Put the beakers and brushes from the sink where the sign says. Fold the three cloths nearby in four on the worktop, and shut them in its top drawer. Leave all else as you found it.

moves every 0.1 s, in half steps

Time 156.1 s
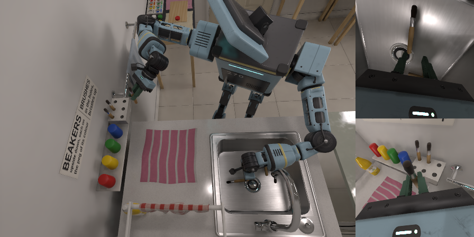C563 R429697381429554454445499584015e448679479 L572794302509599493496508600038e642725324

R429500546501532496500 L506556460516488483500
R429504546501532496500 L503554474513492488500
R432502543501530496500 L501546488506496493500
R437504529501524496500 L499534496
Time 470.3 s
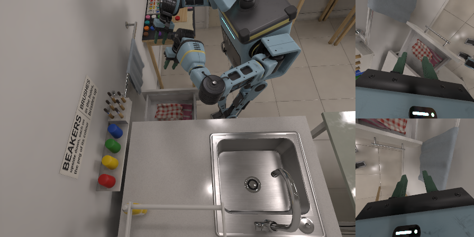C563 R460714486460587472416453474041e491704569 L474714439453588496584547526040e524674368

B496505462
B497504473
B498502485
hold
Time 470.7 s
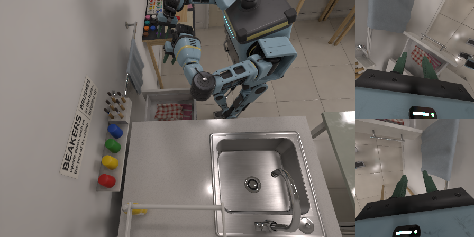C563 R463714496458587476414453482041e501704575 L474714447452588500586547519040e517674372

hold
hold
hold
hold
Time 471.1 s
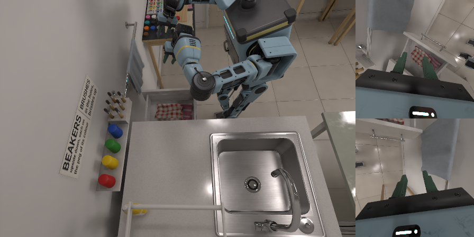C563 R463714496458587476414453482041e501704575 L473714447452588500586547519040e517674372

R483500503500502502500 L482500500
R462500504502506502500 L461500500498502502500
R439500508503510503500 L439502499497506503500
R423496508503512505500 L422500500497508503500
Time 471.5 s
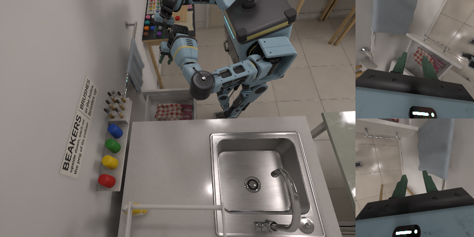C563 R458715497456587478414452484041e500703573 L468714447452588500586548517040e516675374

R416498509503512505500 L416500499495506503500
R416498511503512507500 L416500501495506503500
R416496511503512507500 L416500501495506505500
R416496511503514507500 L414498500497506505500e488498536
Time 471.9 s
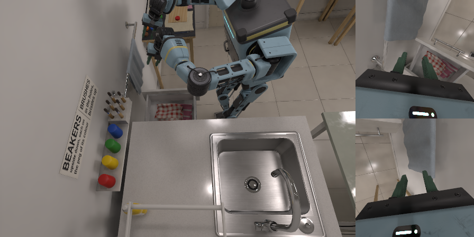C563 R437714499451586485414450491041e497702568 L448714447450586499586550510040e513676381

R414496508503514507500 L414498500497508505500
R418498509503512507500 L415498498497508505500
R433496508501510506500 L416502501495506503500
R452498506501508504500 L418500501495506503500
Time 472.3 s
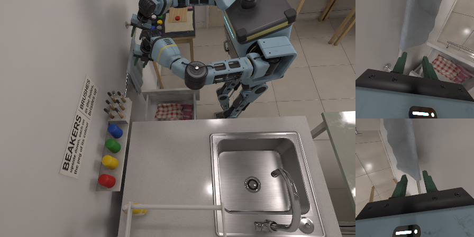C563 R422714500447585491415447497041e493699561 L431714447448585500585552505040e510677391

R475498503 L432498502497506505500
R492498500 L453498500
L476500499500502502500
hold
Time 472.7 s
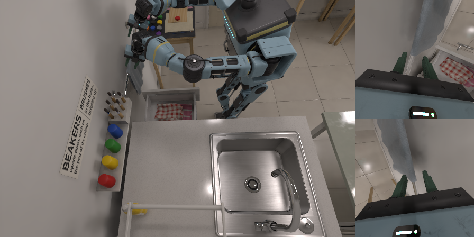C563 R417714501446584493416446499041e493698559 L418714447446584500584554501040e509678400

hold
hold
R498508502 L495506505
R497516503 L490514510
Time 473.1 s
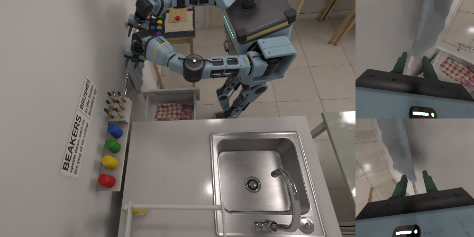C563 R417714501446584493416446499041e493699559 L418714447446584500584554501040e509678401

R494526507 L486524516
R494532509 L482528517500500502500
R492536509 L481530512
R490532508 L482530508
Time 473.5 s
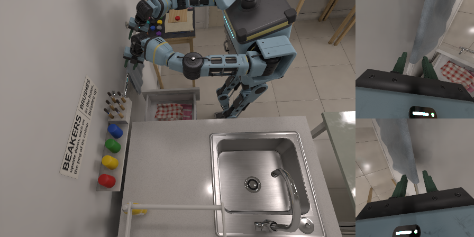C563 R416721502446584493416446499041e494702561 L414720450445584500584555501040e508681407

R489528506 L483526505
R487526503 L484524501
R488522499 L488520499
R488520499 L492516500
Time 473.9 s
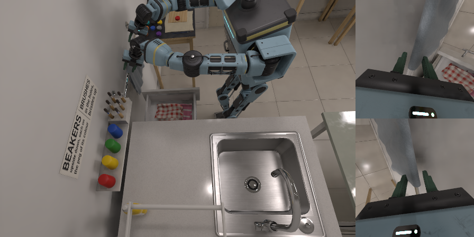C563 R413726503446584493416446499041e494704560 L411725450445584500584555501040e508684413

R490518500
R492512500 L498502500
R496506499
R498502500
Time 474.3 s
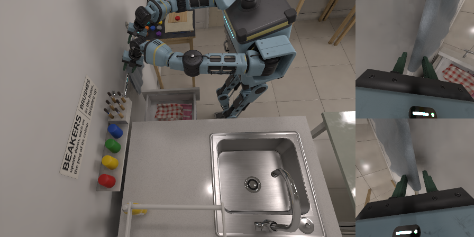C563 R412729503446584493416446499041e494705560 L410726450445583500583555501040e508685414

hold
hold
R500500500
R500500500500500502497 L500500500500500500497
R504496501
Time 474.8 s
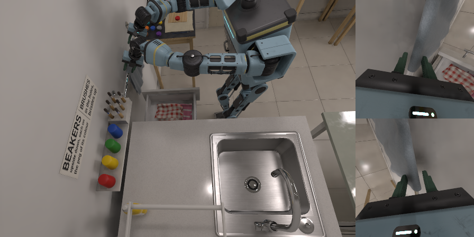C563 R412729503446584493416445499040e494705560 L410726450445583500583555501037e508685414

R506492501500500500497 L500500500500500500497
R504494501500500500497
L500500500500500500497
R500502500500500500497
